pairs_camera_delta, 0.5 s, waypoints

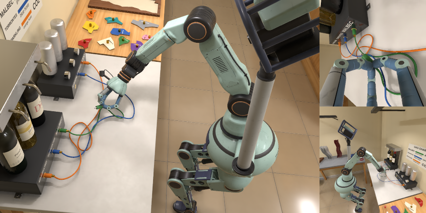R -257 -2 1267, -61 78 10, 46 25 85, 2, tips 0 -8 129, 9 2 134, -10 2 134. Base. Camera 1831, 12 -66 -75

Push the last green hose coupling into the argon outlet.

position x=-29 y=-83 z=+72 rotation rx=-7.9 ry=+22.0 rz=+22.4 grip=-2 thumb thumb_x=+0 thumb_y=+3 thumb_z=-2 index index_x=-15 index_y=-6 index_z=-11 middle middle_x=+14 middle_y=-4 middle_z=-10 | base forward=+0 left=+0 turn_left=+0.0
